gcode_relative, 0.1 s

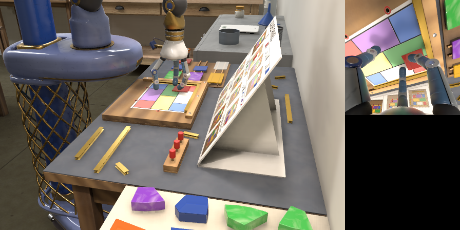R 397 -100 44, -3 -2 -100, 81 59 -3, 55, tips 0 -60 147, 19 12 148, -21 12 147. Base. Camera 665 -1079 435, -24 86 -45, 97 26 -2

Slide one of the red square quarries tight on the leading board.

G91 G1 X-3.2 Y-1.9 Z-3.2 A0.0 B0.2 C2.6 S54.9
